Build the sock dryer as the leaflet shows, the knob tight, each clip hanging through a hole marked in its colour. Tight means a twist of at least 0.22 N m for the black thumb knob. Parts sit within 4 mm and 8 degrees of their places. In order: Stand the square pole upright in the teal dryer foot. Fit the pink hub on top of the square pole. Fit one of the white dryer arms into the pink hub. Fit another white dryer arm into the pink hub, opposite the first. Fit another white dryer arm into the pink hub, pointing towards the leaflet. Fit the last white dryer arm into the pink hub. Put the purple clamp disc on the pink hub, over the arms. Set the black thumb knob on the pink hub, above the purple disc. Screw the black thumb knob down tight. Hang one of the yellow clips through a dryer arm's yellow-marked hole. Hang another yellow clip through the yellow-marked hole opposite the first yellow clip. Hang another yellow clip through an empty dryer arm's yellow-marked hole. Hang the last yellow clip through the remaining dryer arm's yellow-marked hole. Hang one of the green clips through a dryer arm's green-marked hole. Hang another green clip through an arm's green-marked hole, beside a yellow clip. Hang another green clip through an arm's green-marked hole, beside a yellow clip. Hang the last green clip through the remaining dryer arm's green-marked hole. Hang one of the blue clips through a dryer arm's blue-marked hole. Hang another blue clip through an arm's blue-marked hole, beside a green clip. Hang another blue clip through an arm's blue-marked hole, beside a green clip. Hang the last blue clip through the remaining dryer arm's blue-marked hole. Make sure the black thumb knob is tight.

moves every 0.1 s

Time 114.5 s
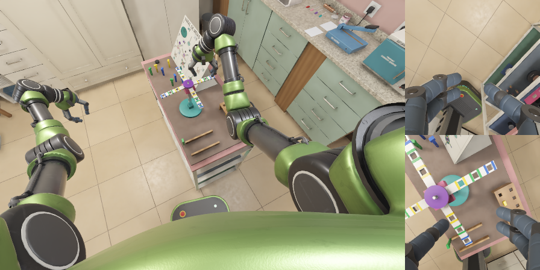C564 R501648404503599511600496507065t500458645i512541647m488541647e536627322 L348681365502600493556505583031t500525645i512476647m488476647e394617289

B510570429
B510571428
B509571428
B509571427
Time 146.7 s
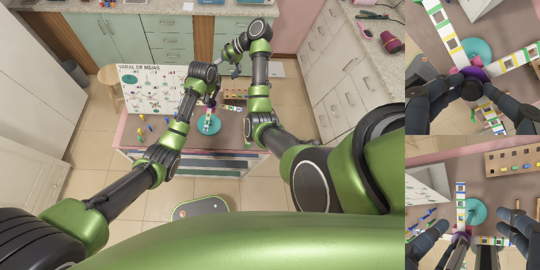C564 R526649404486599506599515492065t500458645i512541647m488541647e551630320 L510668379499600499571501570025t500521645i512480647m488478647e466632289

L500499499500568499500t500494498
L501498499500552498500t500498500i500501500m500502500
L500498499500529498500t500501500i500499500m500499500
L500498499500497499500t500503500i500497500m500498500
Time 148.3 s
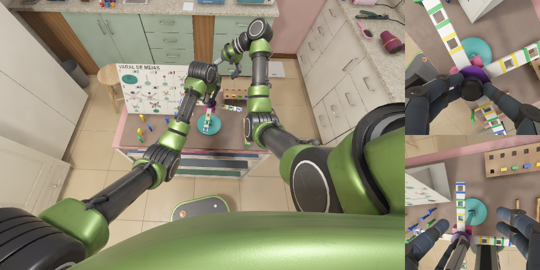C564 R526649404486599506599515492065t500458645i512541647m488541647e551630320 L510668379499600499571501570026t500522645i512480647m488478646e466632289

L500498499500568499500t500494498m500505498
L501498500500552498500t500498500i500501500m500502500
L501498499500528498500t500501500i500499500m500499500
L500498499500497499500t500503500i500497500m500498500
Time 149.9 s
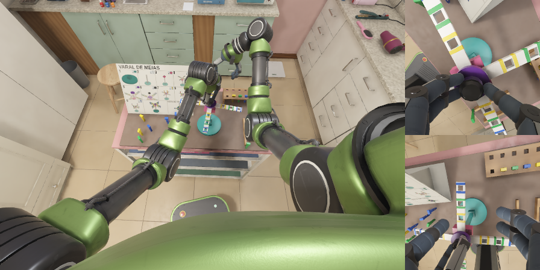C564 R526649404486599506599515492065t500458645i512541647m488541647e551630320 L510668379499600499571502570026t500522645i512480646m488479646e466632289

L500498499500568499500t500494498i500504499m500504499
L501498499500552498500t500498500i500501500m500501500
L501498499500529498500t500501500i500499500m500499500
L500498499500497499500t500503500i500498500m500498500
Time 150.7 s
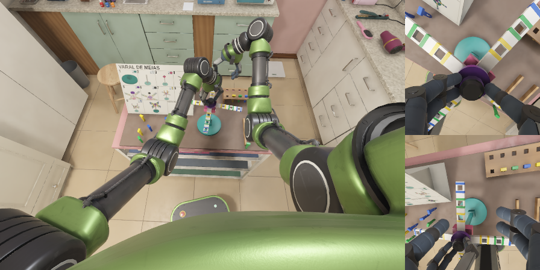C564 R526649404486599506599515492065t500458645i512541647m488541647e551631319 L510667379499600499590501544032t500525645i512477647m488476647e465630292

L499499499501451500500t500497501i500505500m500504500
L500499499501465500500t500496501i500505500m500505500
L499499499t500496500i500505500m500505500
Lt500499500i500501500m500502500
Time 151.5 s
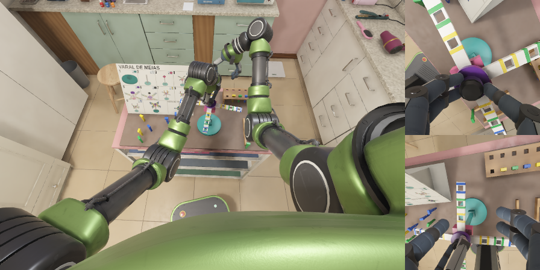C564 R526649404486599506599515492065t500458645i512541647m488541647e551630320 L510668379499600499571501570026t500522645i512479647m488479646e466632289

L500498500500568499500t500492498
L501498500500551498500i500507498m500506498
L501498499500530498500
Lt500494498i500506498m500505498
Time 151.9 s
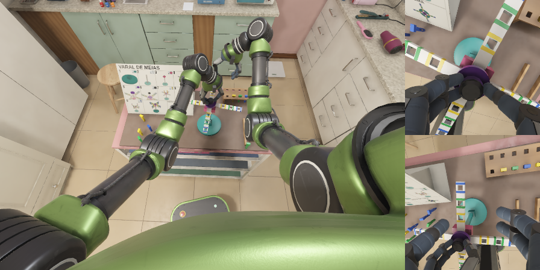C564 R526649404486599506599515492065t500458645i512541647m488541647e551630319 L510668380499600500598501520025t500522645i512479647m488479646e465627296

Lt500495499i500505499m500504499
L499498498
hold
hold
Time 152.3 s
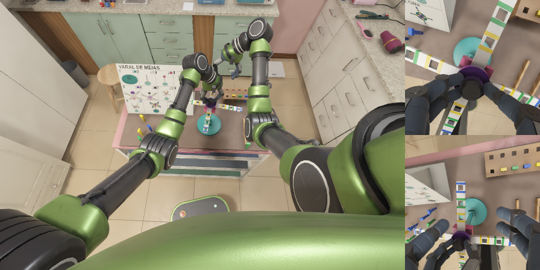C564 R526649404486599506599515492065t500458645i512541647m488541647e551631319 L510667379500600500599500514026t500522645i512479647m488479646e465626296

Lt500497499i500503499m500502499
L499499499500498500500t500500499i500500499m500500499
L499499499500485500500t500502500i500498500m500498500
L498499499500470500500t500503500i500497500m500497500
L498499498500457500500t500503500i500497500m500497500
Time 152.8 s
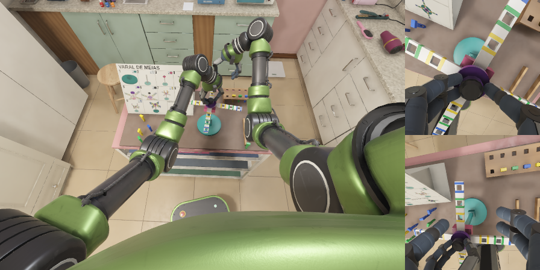C564 R526649404486599506599515492065t500458645i512541647m488541647e551630319 L510667380500600499595501531030t500525645i512477647m488477646e465628295

L498499498501451500500
L499499498501449500500i500498500
L499499498501451500500t500496500i500504500m500503500
L500498499501465500500i500505500
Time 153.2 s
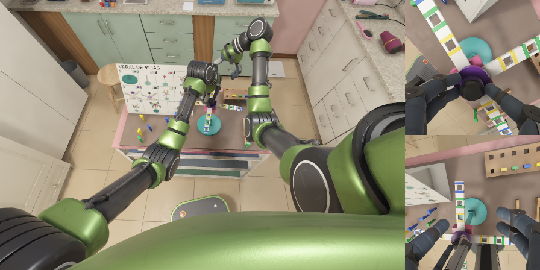C564 R526649404486599506599515492065t500458645i512541647m488541647e551630320 L510667380500600499565501576031t500525645i512477647m488476646e466632289

L499499499m500504500
Lt500496500i500501500m500504500
L499499499500503500500t500501500
L500499498500524500500t500498499i500502499m500501500
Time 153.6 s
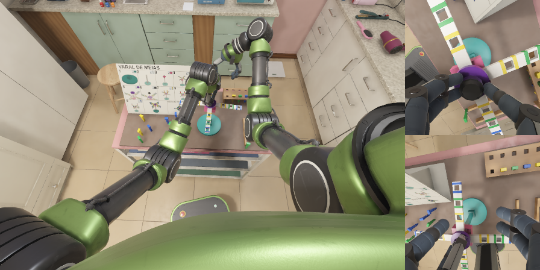C564 R526649404486599506599515492065t500458645i512541647m488541647e551630320 L510667380500600500558501581028t500524646i512478647m488479646e467633288

L500499498500546500500t500495498i500505498m500502499
L500499499500564500500i500505499
L500499499500568499500t500496499i500503499
L501498500500552498500t500499500i500501500m500501500
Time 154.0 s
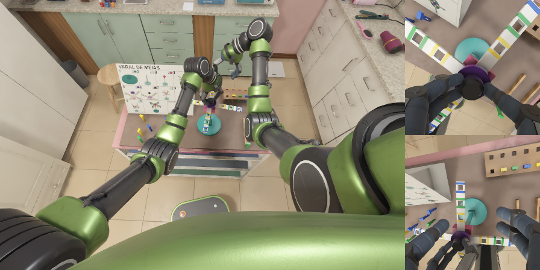C564 R526649404486599506599515492065t500458645i512541647m488541647e551630320 L510668379498600500595502531026t500522645i512479646m488479646e465629293

L500498499500528498500t500502500i500499500m500499500
L500499499500497499500t500504500i500497500m500498500
L499499498500473500500i500497500m500497500
L499499498500458500500
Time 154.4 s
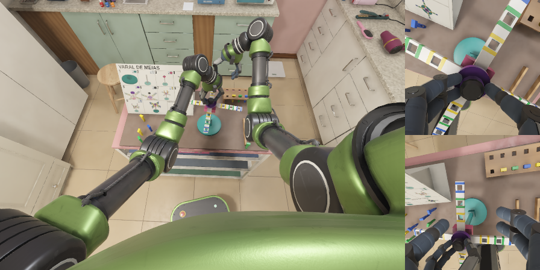C564 R526649404486599506599515492065t500458645i512541647m488541647e551630319 L510668379499600500597501526031t500525645i512477646m488477646e465628294

L498499498500451500500i500498500m500498500
L498499499501449500500i500498500m500498500
L498499499501451500500t500497500i500504500m500503500
L500498499501465500500
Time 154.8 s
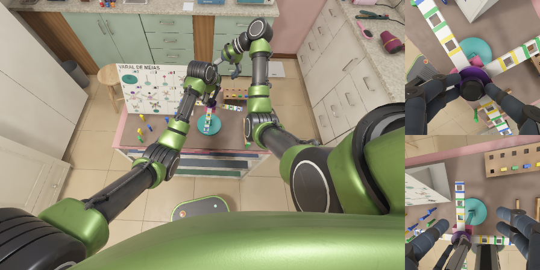C564 R526649404486599506599515492065t500458645i512541647m488541647e551630320 L510667380499600499570501572033t500526645i512476647m488476646e466632289

Lt500496500
Lt500496500i500505500m500504500
L499499499501503500500t500499500i500501500m500501500
L499499498500524500500t500497499i500503499m500504499
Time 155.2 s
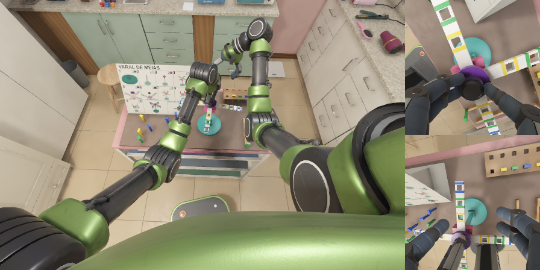C564 R526649404486599506599515492065t500458645i512541647m488541647e551630320 L510667380500600500558501581027t500523645i512480647m488478647e467633288

L499500498500546500500t500496499
L500499499500563500500t500494499i500504499m500506499
L501499499500568499500t500496499i500503499m500504499
L501498500500552498500t500499500i500500501m500501500
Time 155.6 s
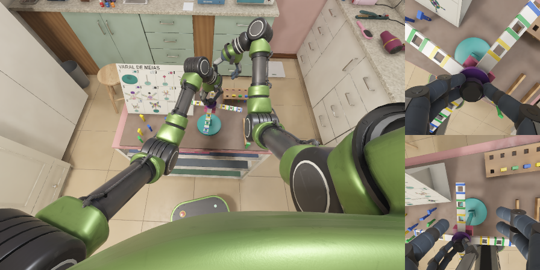C564 R526649404486599506599515492065t500458645i512541647m488541647e551630320 L510667379498600499592502539024t500522645i512482646m488478647e465629293

L501499499500529498500t500502500i500498500m500499500
L499499499500497499500t500503500i500496500m500497500
L499499498500473500500t500504500i500496500m500497500
L498499498500457500500
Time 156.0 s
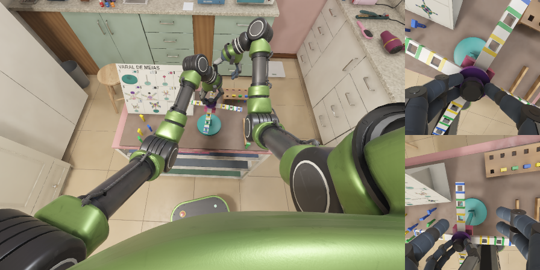C564 R526649404486599506599515492065t500458645i512541647m488541647e551631319 L510667379499600499595501531031t500525645i512479646m488476647e465628294

L499498498501451500500t500501500i500496500
L498499499501449500500t500501500
L499499499501451500500t500497500i500504500m500504500
L499499499501465500500t500496500i500504500m500505500
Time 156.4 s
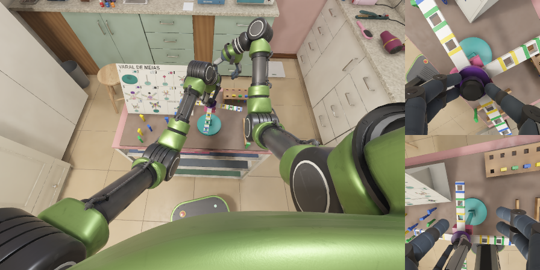C564 R526649404486599506599515492065t500458645i512541647m488541647e551630320 L510667380500600499565501576031t500525645i512478646m488476647e466632289

Lm500505500
Lt500496500i500504500m500505500
L499499499501503500500t500499500i500501500m500502499
L500499499500524500500t500496498i500503499m500504498
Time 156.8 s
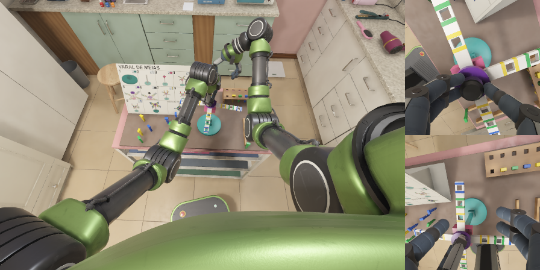C564 R526649404486599506599515492065t500458645i512541647m488541647e551630320 L510667380500600500557501582026t500523645i512481646m488479647e467633288

L500499499500546500500t500492497i500505498m500506497
L500499499500564500500m500506498
L501498499500568499500t500496499i500502499m500504499
L501498499500552498500t500499500i500501500m500501500
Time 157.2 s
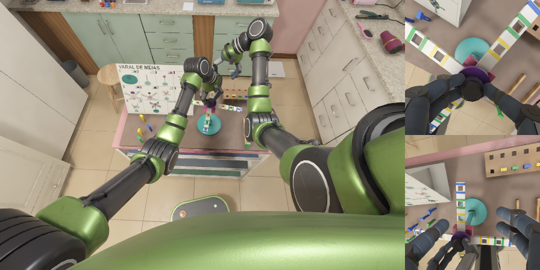C564 R526649404486599506599515492065t500458645i512541647m488541647e551630320 L510668379498600500595502531025t500522645i512481646m488479646e465629293

L500498499500528498500t500501500i500499500m500499500
L499498499500497499500t500503500i500498500m500498500
L499498498500473500500t500503500i500497500m500497500
L499499498500458500500
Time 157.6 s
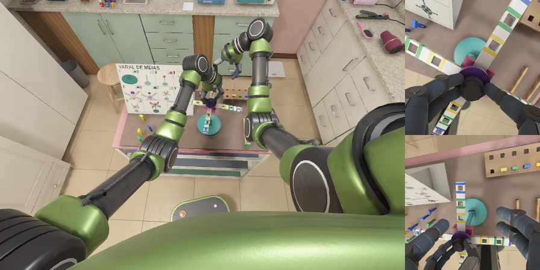C564 R526649404486599506599515492065t500458645i512541647m488541647e551631319 L510667379499600499595501531030t500525645i512479646m488477646e465628295

L499499498501451500500i500496500m500498500
L498499499501449500500
L498499499501451500500t500497500i500503500m500504500
L499499499501464500500t500496501m500505500
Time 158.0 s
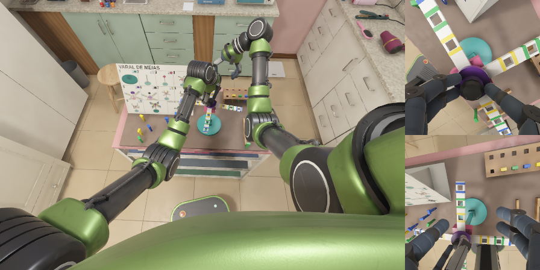C564 R526649404486599506599515492065t500458645i512541647m488541647e551630320 L510667380500600499565501576030t500525645i512478646m488477646e466632289

L499499499501480500500
L500499499501494500500t500499500i500504500m500501500
L500499499500504500500t500498499i500501500m500502499
L500499498500524500500t500495498i500503499m500505498
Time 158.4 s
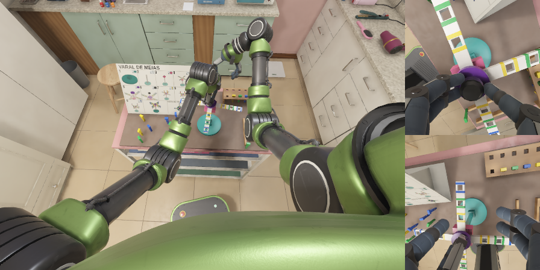C564 R526649404486599506599515492065t500458645i512541647m488541647e551630320 L510667380500600500558501581026t500523645i512481646m488478647e467633288

L500499498499546500500t500493498
L500499499500563500500t500495498i500502499m500504499
L500499499500568499500t500495498i500503499m500505499
L501498500500551498500t500495499
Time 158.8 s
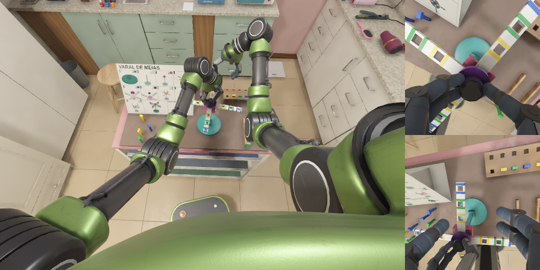C564 R526649404486599506599515492065t500458645i512541647m488541647e551630320 L510668379498600499592502539025t500522645i512481646m488479646e465629293

L500498499500530498500t500494499i500505499m500506499
Lt500495499i500503499m500505499
hold
hold
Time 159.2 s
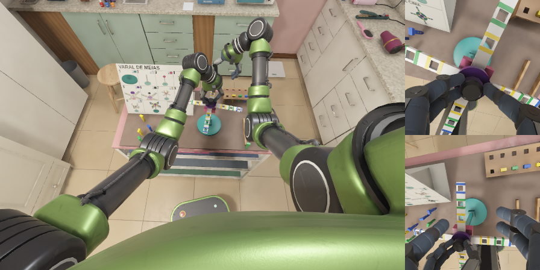C564 R526649404486599506599515492065t500458645i512541647m488541647e551631319 L510667379500600499599500514025t500522645i512481646m488479647e465626296

hold
Lt500498499i500502499m500503499
L499499499500499500500t500501500i500501500m500501500
L499499499500486500500t500502500i500498500m500498500
L499499499501470500500t500502500i500497500m500497500
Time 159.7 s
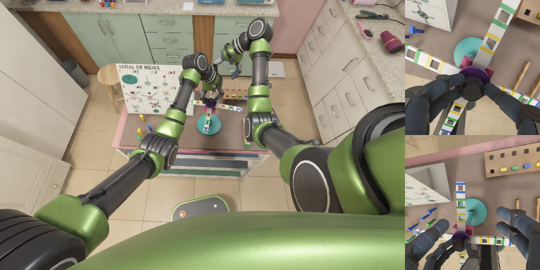C564 R526649404486599506599515492065t500458645i512541647m488541647e551630319 L510667380500600499598501520028t500524645i512480646m488478647e465626296

L499499498501457500500t500502500i500496500m500497500
L499499498501451500500
L498499498501449500500i500497500m500498500
L498499499501451500500t500496500i500503501m500504500
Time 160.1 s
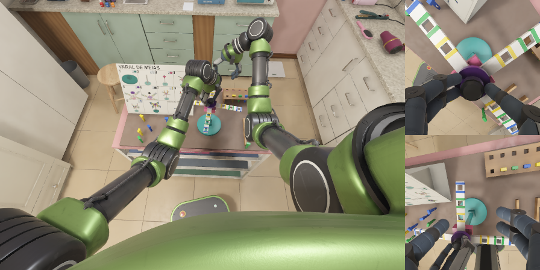C564 R526649404486599506599515492065t500458645i512541647m488541647e551630320 L510667380499600499574501567032t500526645i512476646m488475647e465631290

L499499499501465500500m500505500
Lt500496500
L500500498t500500501i500501500m500501500
L500500498500503500500t500497499i500502499m500503499
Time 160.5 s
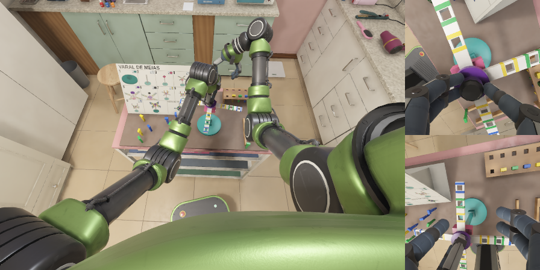C564 R526649404486599506599515492065t500458645i512541647m488541647e551630320 L510668380500600500557500582027t500523646i512480647m488478647e467633288

L500500498500524500500t500493498i500504498m500505498
L500500499499546500500t500491497i500506498m500506498
L500499499500563500500m500506498
L500499499500568499500t500495499i500504499m500505499
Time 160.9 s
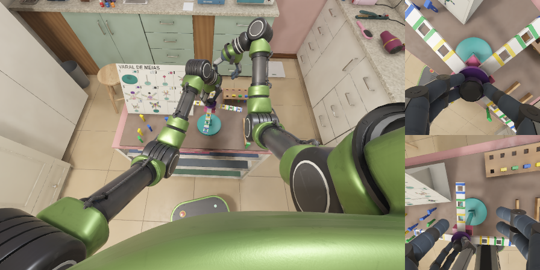C564 R526649404486599506599515492065t500458645i512541647m488541647e551630320 L510668380498600499588502548024t500522645i512481646m488479646e466631291

L500499499500552498500t500499500i500501500m500502500
L500499499500529498500t500501500i500499500m500499500
L500499499500497499500t500503500i500497500m500498500
L499499499500473500500t500504500i500496500m500496500
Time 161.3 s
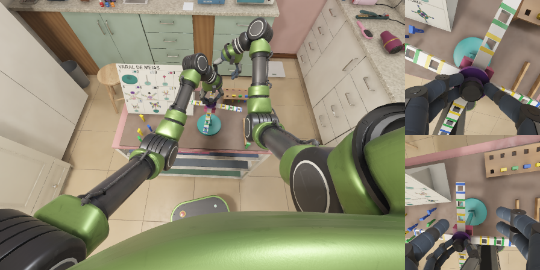C564 R526649404486599506599515492065t500458645i512541647m488541647e551630319 L510668379500600499599501517028t500523645i512480646m488477647e465627296

L499499498500457500500t500503500
L498498498501451500500i500497500m500498500
L498499498501449500500i500498500
L498499499501451500500t500496500i500504500m500505500
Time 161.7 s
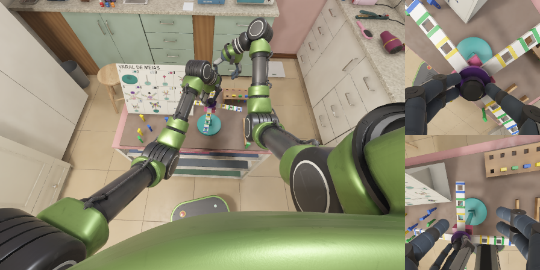C564 R526649404486599506599515492065t500458645i512541647m488541647e551631320 L510668379499600499574501567034t500526645i512476646m488475647e465631290

L500499500501465500500
Lt500496500m500505500
L500499499i500504500m500505500
L499499498501503500500t500497499i500501500m500503499
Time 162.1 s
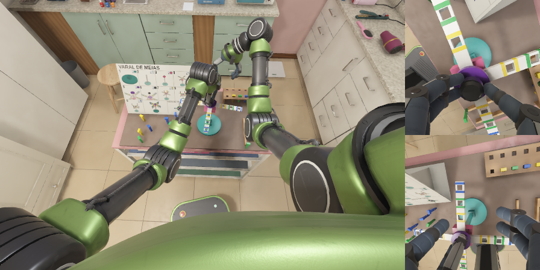C564 R526649404486599506599515492065t500458645i512541647m488541647e551630320 L510668380500600499557501582027t500524646i512480647m488479647e467633288

L499499498500524500500t500494498i500503499m500505498
L499499498500546500500t500491497i500504498m500506497
L500499499500564500500i500505498m500506498
L501498499500568499500t500494499i500504499m500505499
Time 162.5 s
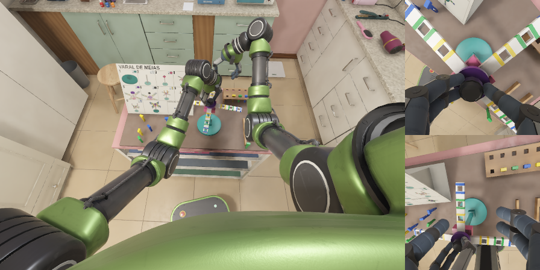C564 R526649404486599506599515492065t500458645i512541647m488541647e551630320 L510668379498600499588502547025t500522645i512480646m488479646e465631291

L501498500500552498500t500498500i500501500m500502500
L501498500500528498500t500502500i500499500m500499500
L499499499500497499500t500503500i500498500m500498500
L499499498500473500500t500504500i500497500m500497500
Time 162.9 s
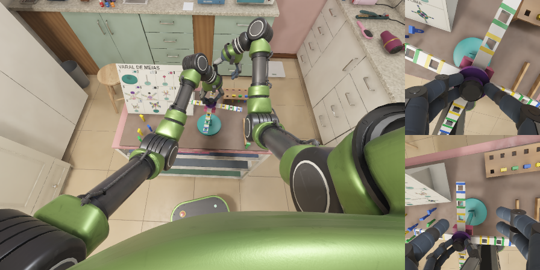C564 R526649404486599506599515492065t500458645i512541647m488541647e551630319 L510668379500600499598501521029t500524645i512479646m488477647e465627295

L498499498500458500500i500497500
L499498498501451500500t500501500i500496500m500498500
L498499499501449500500
L499499499501451500500t500496500i500504500m500505500
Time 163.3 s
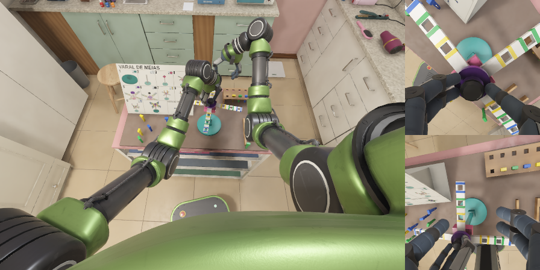C564 R526649404486599506599515492065t500458645i512541647m488541647e551631320 L510668380499600499574501567034t500526645i512475646m488475647e465631290

L499499499501464500500
L499499499501480500500t500496500m500506500
L499499498501494500500t500501500i500501500m500501499
L499499498500504500500t500497499i500501500m500503499
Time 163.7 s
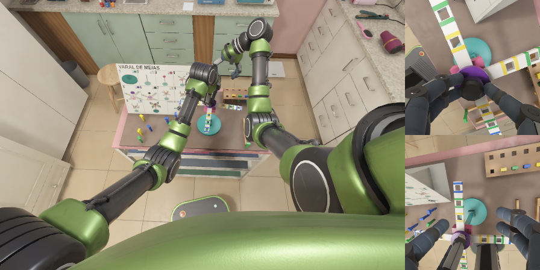C564 R526649404486599506599515492065t500458645i512541647m488541647e551630320 L509668380500600500557500582028t500524646i512479647m488479647e466633288

L500499498500524500500t500493498i500504499m500505498
L500499499500546500500t500491497i500505498m500506498
L501499499500563500500i500506498m500506498
L501498499500568499500t500494499i500505499m500505499
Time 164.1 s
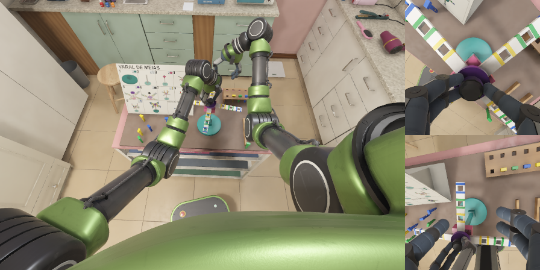C564 R526649404486599506599515492065t500458645i512541647m488541647e551630320 L510668379498600499583502556025t500522645i512480646m488479646e465631291

L501498499500552498500t500499500i500501500m500502500
L500498500500529498500t500501500i500499500m500499500
L499499499500497499500t500503500i500498500m500498500
L498499499500473500500t500503500i500497500m500497500
